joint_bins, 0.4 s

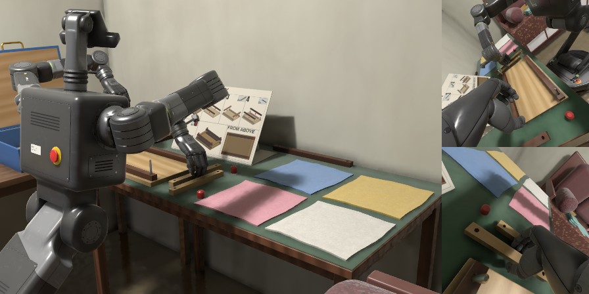R joints 110 -2 -119 81 -79 100 -10, 476 -38 783, -1 0 -100, -7 -100 0, 34, tips 15 22 125, 21 72 126, 4 71 125, -13 72 121, -27 74 109. L joints -47 112 61 81 138 -89 -82, 460 381 951, 1 0 -100, 7 100 0, 39, tips 15 -20 125, 21 -74 125, 4 -74 125, -13 -75 122, -27 -76 110. Torso joints 183. Base. Camera -675 -1132 1349, 73 62 -29, 64 -77 -3

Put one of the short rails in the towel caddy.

128 128 128 128 128 128 128 69 129 135 127 128 124 127 128 126 128 128 125 128 128 126 128 128 128 128 128 128 128 128 104 128 128 128 128 128 128 128 128 128 128 128 128 128 128 128 128 128 128 128
